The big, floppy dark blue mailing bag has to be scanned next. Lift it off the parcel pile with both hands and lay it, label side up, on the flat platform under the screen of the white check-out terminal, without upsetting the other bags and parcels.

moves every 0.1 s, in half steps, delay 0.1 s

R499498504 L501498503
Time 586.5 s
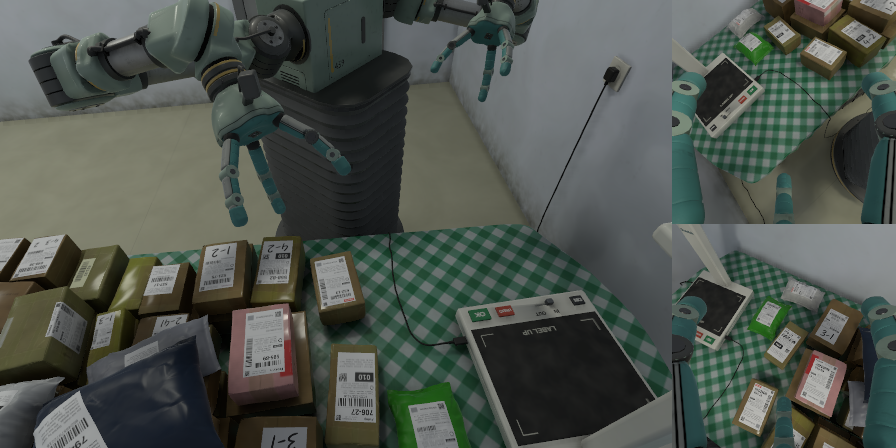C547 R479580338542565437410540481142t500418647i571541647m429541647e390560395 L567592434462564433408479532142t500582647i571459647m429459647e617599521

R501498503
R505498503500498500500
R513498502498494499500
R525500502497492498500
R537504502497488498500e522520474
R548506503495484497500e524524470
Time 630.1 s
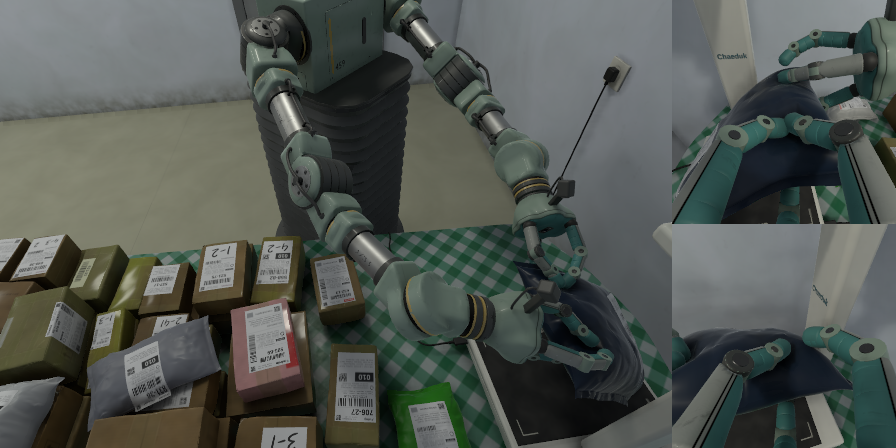C547 R579625305596526487476548415031t500499647i524514646m466523649e486604374 L580625329500523403414451489016t500509645i500497643m464489647e565603456

Rt500506497i496498499m517487495
Rt500507496i495497498m518486494 Li493506495
Rt500507496i495497498m520486493
Rm519486494
Rt500505498i499499500m518487495
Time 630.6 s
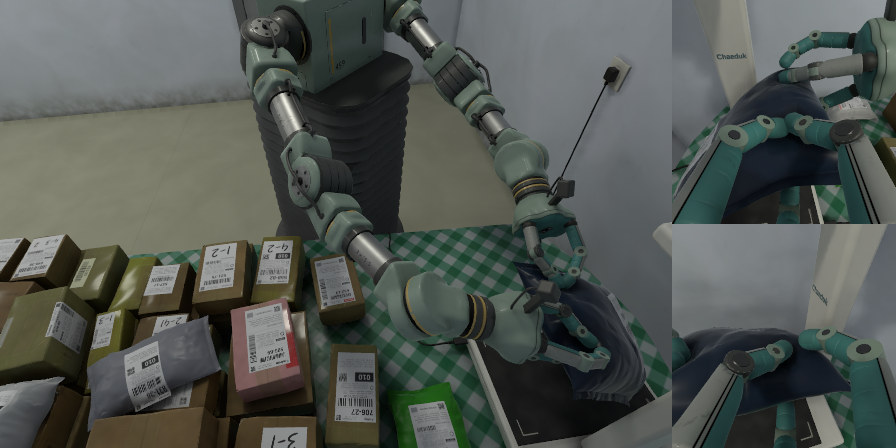C547 R579625305596526487476548415027t500501646i520512644m467522649e486605374 L580625329500523403414451489017t500509645i500497643m464489647e565603456

Ri501500500m516487495 Lt500494497i493507495m523503494
Rt500503499i503502502m515488496
Ri504502501m514489496
Rt500502499i504503502m513489497
Ri504502501m513489497
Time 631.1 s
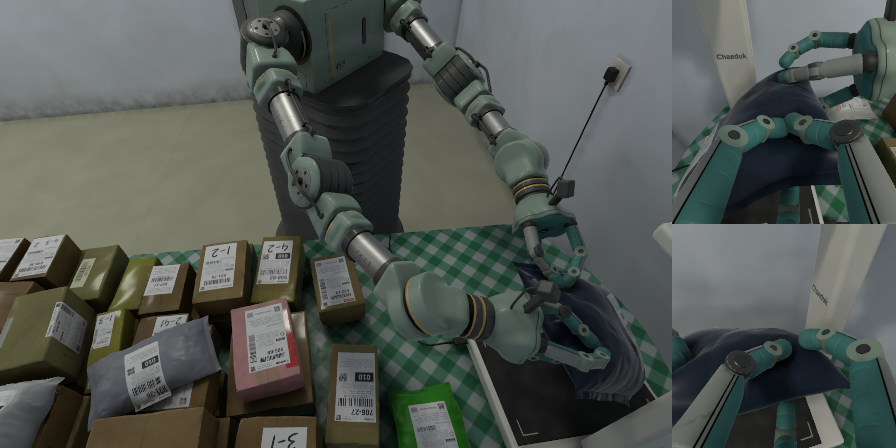C547 R579625305596526487476548415028t500500647i522512645m466523649e486605374 L580625329500523403414451489017t500509645i501497643m464489648e565603456

Rm512490497 Lt500495497m522503494
Ri502501500 Li493506496
Rt500503498 Li494506496
Rm514489496
Rt500505497i498499499m516488495
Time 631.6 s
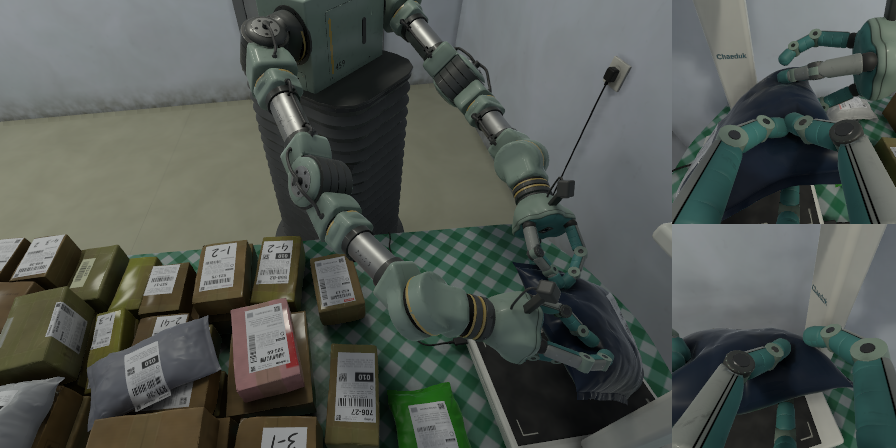C547 R579625305596526487476548415032t500499647i525514646m465523649e486605374 L580625329500523403414451489017t500509645i501497644m464489648e565603456

Rt500507497i495497499m518486495
Rt500509496i493496498m521485494
Rt500509495i493496498m522484493
Rt500507496i497498499m520485494
Rt500504497i501501500m517487494
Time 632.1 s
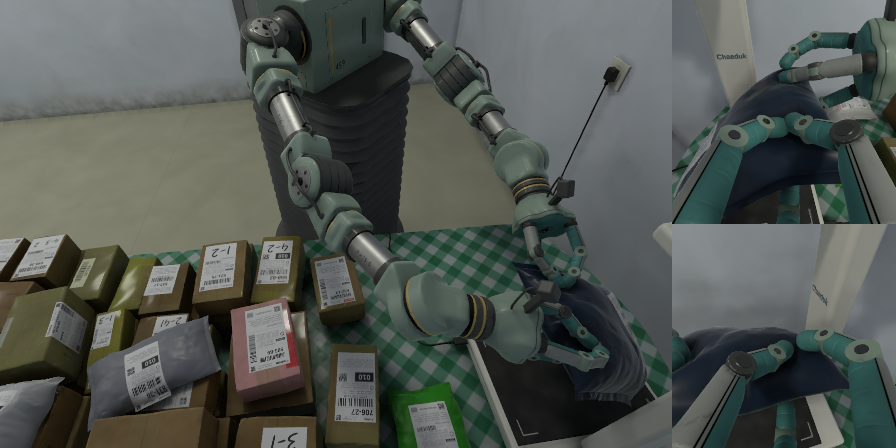C547 R579625305596526487476548415026t500502646i518510644m467522649e486605374 L580625329500523403414451489017t500509645i501497644m464489648e565603456

Rt500502498i504502501m515488495
Rt500502499i505503502m513489496
Rt500502499i505503501m513489496
Ri504502501m513489496
Rt500503499m513490497
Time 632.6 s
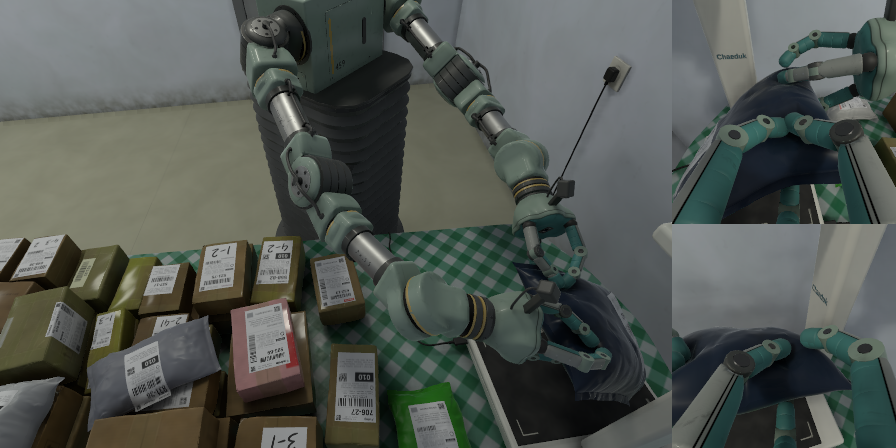C547 R579625305596526487476548415030t500499647i523513645m466523649e486605374 L580625329500523403414451489017t500509645i501497644m464489648e565603456

Rt500504498i500500501m515489496
Rt500507496i495497499m519486494
Rt500509495i493496498m521485494 Li493506495
Ri495497498
Rt500505497i499499499m519486494
